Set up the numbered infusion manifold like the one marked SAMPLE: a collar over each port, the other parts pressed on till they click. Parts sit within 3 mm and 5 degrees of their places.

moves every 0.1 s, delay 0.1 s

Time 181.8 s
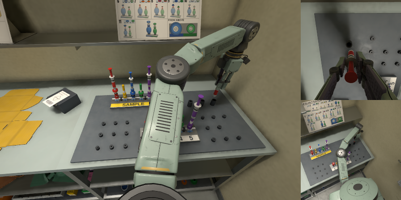C543 R581592382500600501507501400024e507551334

R452485474
R452487474
R452488474
R453487474
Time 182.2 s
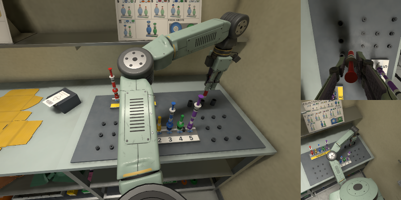C543 R561586371501600501507501400024e482545331

R451487473
R452488474
R451488474
R452487474
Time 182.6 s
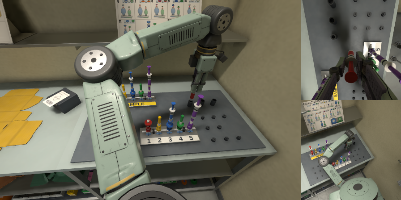C543 R537580358501600501507501400024e460542322

R451487473
R451487474
R452488474
R453488474
